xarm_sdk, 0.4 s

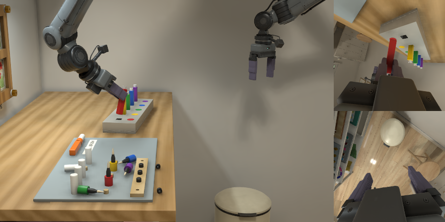R 80 -250 139, 0 0 -100, -17 -99 0, 94. L 277 315 127, -15 -77 -62, 98 -18 -1, 16. Base. Camera -761 1309 437, 63 -74 -25, -76 -65 0
right.set_servo_cartesian([80.3, -249.5, 139.4, -179.8, -0.1, -9.8])
right.set_gripper_position(850)
left.set_servo_cartesian([276.7, 314.9, 127.4, -179.5, 51.5, 79.9])
left.set_gripper_position(145)
base.move(0.0, 0.0, 0.0)

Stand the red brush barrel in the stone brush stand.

right.set_servo_cartesian([80.3, -249.7, 139.5, -179.8, -0.1, -9.8])
left.set_servo_cartesian([287.7, 307.3, 124.7, -179.7, 57.2, 96.6])
left.set_gripper_position(101)
